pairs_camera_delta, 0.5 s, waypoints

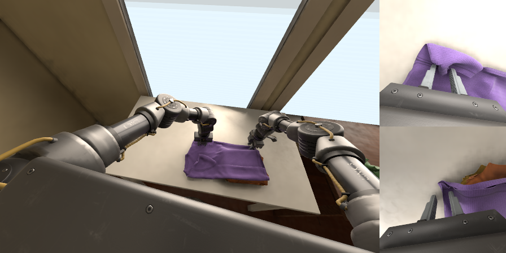R 408 131 855, 0 58 81, -5 81 -58, 30. L 82 119 860, -1 58 82, 100 5 -3, 34. Base. Head 14 54. Camera 788, 0 -58 -81

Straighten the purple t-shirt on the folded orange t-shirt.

R: position x=+1 y=+8 z=-6 rotation rx=+0.0 ry=-0.2 rz=-0.1 grip=-12 | L: position x=+0 y=+0 z=+0 rotation rx=-0.3 ry=+0.4 rz=-0.3 grip=-11 | base forward=+0 left=+0 turn_left=+0.0 | head pan=+0.5 tilt=+0.0
